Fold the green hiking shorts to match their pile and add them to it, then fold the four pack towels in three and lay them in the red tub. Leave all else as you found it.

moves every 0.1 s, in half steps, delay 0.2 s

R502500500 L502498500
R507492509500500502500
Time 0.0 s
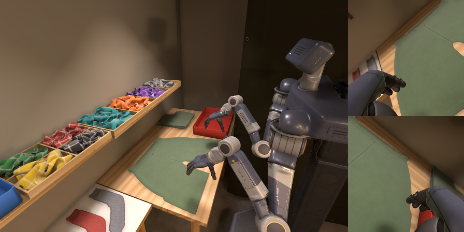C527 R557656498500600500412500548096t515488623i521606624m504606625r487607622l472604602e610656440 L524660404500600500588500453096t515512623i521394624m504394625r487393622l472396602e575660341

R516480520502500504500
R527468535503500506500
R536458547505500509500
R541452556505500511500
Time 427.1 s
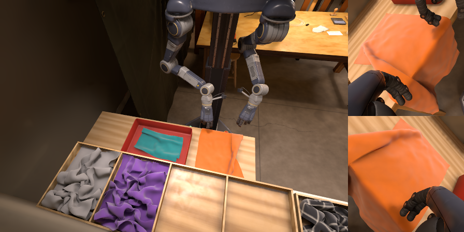C552 R537738421500599513499513401045t515517625i524577625m507577625r490540566l479539560e478672491 L591735418508599510560487579036t515479624i524428625m506428625r490460566l479461560e597652501

R490466467494502500500 L493466430493478504500t500499500i500501500m500501500r500499500l500499500
R489466462494502500500 L490474423493476504500t500493499i500503500m500504499r500500499l500500499
R487472460496504501500 L487486420495476503500t499503501i500498501m500498501r500500501l500500501
R488476458494504500500 L484496418496476501500i500499501m500499501
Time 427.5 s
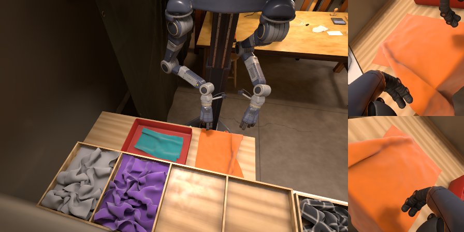C552 R535732414501600510497510401059t515510625i524584625m507584625r490540566l479539560e480672491 L590728404504600507548492587026t516473624i523431625m506432625r490460566l479461559e593659494

R486482457494506500500 L480498415496476501500i500499500m500498501
R485486455496508501500 L480498417496476501500
R483490454496508501500 L479498418494476500500
R485490453494508500500 L479500418494476500500
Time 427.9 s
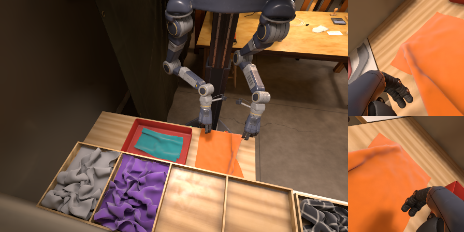C552 R532727404500600506493506400060t515509625i524584625m507584625r490540566l479539560e484674488 L586727385502600505531495595029t515475624i523431625m506431626r490460567l479461560e591667481

R485490453494510500500 L479500418496478501500l500500499
R483492454496510501500 L477498420496478501500
R483492454496508501500 L477498420496478501500
R485494455494508500500 L477498420496478501500
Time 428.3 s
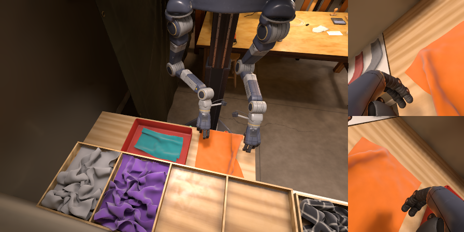C552 R528725393500600502486502401060t515509625i524584625m507584625r490540566l479539560e490675484 L581727366501600502514498599029t515475624i523431625m506431626r490460567l478461560e595674466

R486496457494508500500 L475498426495478503500
R485496461496506501500 L475498434493480502500
R487496470498504501500 L480498448496486501500
R491498479498504501500 L486498464498490501500
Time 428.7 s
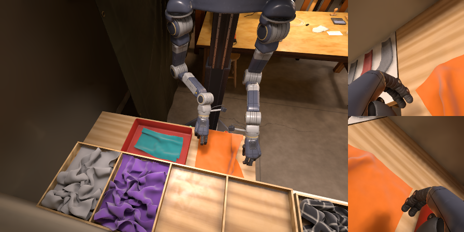C552 R525724382500600499480499402060t515509625i524584625m507584625r490540566l479539560e495676479 L576727348500600499497501600029t515475624i523431625m506431626r490460567l478461559e601676448

R496500491 L492498482
R500498498 L497498497498498500500
hold
L499498504500500500500
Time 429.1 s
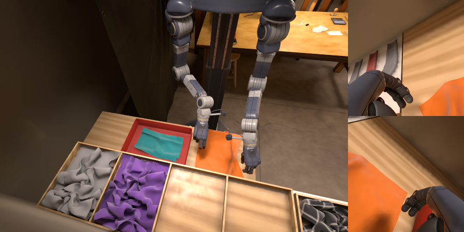C552 R523724378499600498478498402060t515509625i524584625m507584625r490540566l479539560e497676477 L573727341500600498491502600029t515475624i523431625m506431626r490460567l478461559e603676441

hold
L500500500
R500510502e500510502 L500510500e505510497
R500526502e500526502 L500524502e505526497
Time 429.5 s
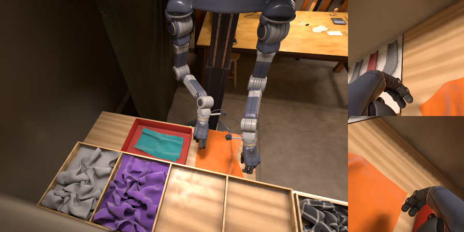C552 R523724378499600498478498402060t515509625i524584625m507584625r490540566l479539560e497676477 L573727341500600497491503600029t515475624i523431625m506431626r490460567l478461559e603676441

R499540504e500538502 L501538502e502538499
R500544502e500542500 L500544502e500542500
R500540502e500542500 L500542502e500542500
R500530502e502540500 L500530502e500540498
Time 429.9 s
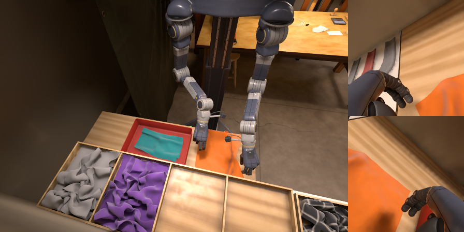C552 R523731378499600498478498402060t515509625i524584625m507585625r490540566l479539560e497683477 L573734341500600497491503600029t515475624i523431625m506431626r490460567l478461559e603683441

R501514502e500522500 L501514502e500522498
hold
L500498502
hold
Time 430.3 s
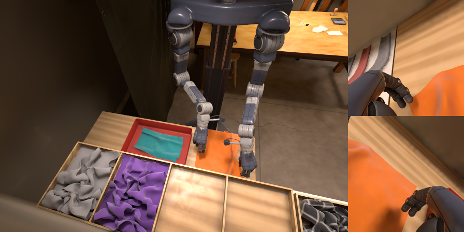C552 R523736378499600498478498402060t515509625i524584625m507585625r490540566l479539560e497689477 L574740341500600497491503600029t515475624i523431625m506431626r490460567l478461559e603688441

hold
L497516503
L494532507500498500500
R500500502 L496538507
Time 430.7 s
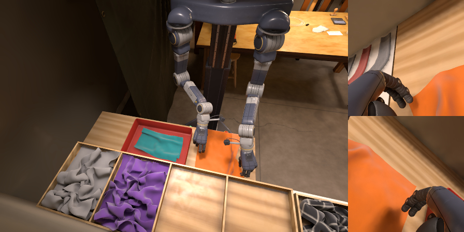C552 R523736378499600498478498402060t515509625i524584625m507585625r490540566l479539560e497689477 L573741341500600497491503600029t515475624i523431625m506431626r490460567l478461559e603688441

L499534504500498500500
L502520500500500500500
L503504497498504500500
L508504494500508500500
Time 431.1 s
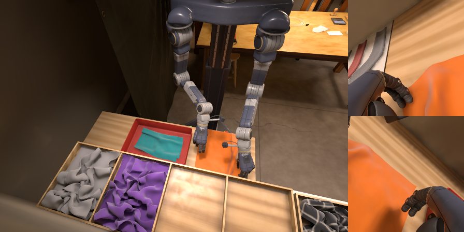C552 R523736378499600498478498402060t515509625i524584625m507585625r490540566l479539560e497689477 L573747341500600498490502599030t514476624i523431625m506431626r490460567l478461559e603688440

L511504490500512500500
L511504490500512500500t500499500
L511504490500514500500
L513504489500514500500
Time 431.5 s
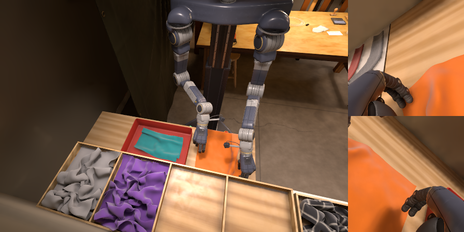C552 R523736378499600498478498402060t515509625i524584625m507585625r490540566l479539560e497689477 L574747339500600498498502600030t515476624i523431625m506431626r490460567l478461559e604688439

L513504489498514500500
L513504491498514500500t499498500
L513504491500514500500
L511506490500514500500
